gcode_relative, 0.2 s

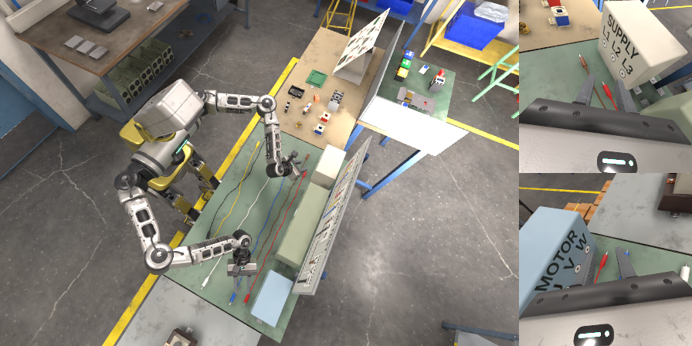R 580 -343 96, 41 -72 -57, -87 -50 1, 36. L 574 272 96, 45 69 -56, 84 -55 -1, 36. Base. Camera 589 -338 1154, -16 40 -90, 89 46 5

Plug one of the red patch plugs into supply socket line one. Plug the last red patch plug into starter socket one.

T1 G91 G1 X14.9 Y-8.1 Z-20.3 A-0.5 B-0.2 C-0.2 S36.2
T2 G91 G1 X14.2 Y2.5 Z-20.4 A-0.1 B0.0 C5.9 S36.0
